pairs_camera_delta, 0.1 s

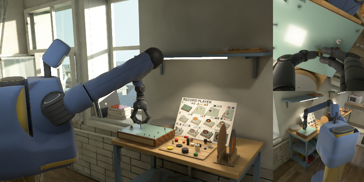R 34 240 1842, 3 99 15, -94 -2 34, 8, tips 0 -16 158, 15 16 161, -15 14 160. Base. Camera 623, -3 -99 -15

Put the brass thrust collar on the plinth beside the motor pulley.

position x=-1 y=+5 z=+1 grip=-8 thumb thumb_x=+0 thumb_y=+4 thumb_z=-2 index index_x=+0 index_y=-7 index_z=-4 middle middle_x=+0 middle_y=+0 middle_z=+0 | base forward=+0 left=+0 turn_left=+0.0
